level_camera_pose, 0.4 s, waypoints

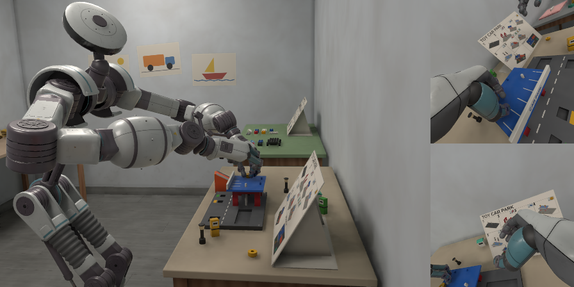R 87 349 1406, 33 59 74, 91 0 -41, 49, tips 21 23 153, 30 93 154, 6 93 154. L 118 481 1743, 9 99 -10, -71 13 69, 19, tips 28 -42 152, 30 -82 154, 6 -82 154. Base. Camera 601, -1 20 98, 100 4 0
R522587602533559574591500459049t500500500i500500500m500500500 L529620686509599490429513569019t500500500i500500500m500500500 B500500500

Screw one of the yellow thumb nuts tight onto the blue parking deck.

L530621690504600496429505570012t493501502i500508500m500508500
